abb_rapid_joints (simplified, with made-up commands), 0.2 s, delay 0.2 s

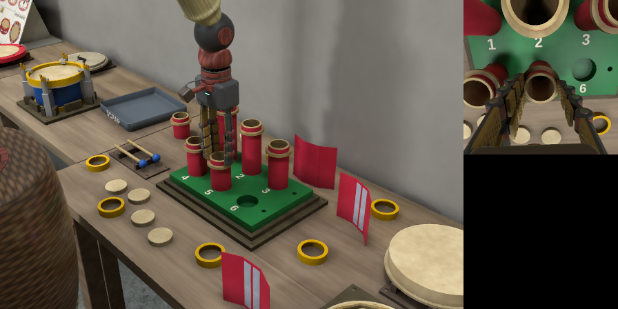R joints -2 22 39 91 -1 27 -5, 565 19 133, 0 -1 -100, 14 -99 1, 46. Torso joints 409. Base. Camera 12 -890 732, 47 73 -50, 83 -55 -2
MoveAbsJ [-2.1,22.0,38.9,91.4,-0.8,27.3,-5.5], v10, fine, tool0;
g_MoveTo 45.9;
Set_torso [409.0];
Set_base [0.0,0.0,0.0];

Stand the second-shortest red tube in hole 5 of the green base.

MoveAbsJ [-2.1,23.1,39.2,90.7,-0.8,26.4,-5.4], v30, fine, tool0;
g_MoveTo 41.2;
Set_base [-0.1,0.0,0.0];
